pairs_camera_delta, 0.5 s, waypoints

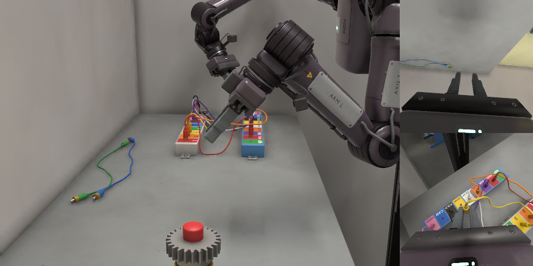R 121 -141 1519, 46 88 -13, -63 22 -74, 13. L 24 -1 858, -63 73 27, -9 28 -96, 27. Base. Camera 437, -1 -96 -28

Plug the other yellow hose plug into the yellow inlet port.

R: position x=+41 y=+48 z=+13 rotation rx=-5.9 ry=-0.4 rz=-8.5 grip=-13 | L: position x=+0 y=+0 z=+0 rotation rx=+0.1 ry=+0.0 rz=+0.0
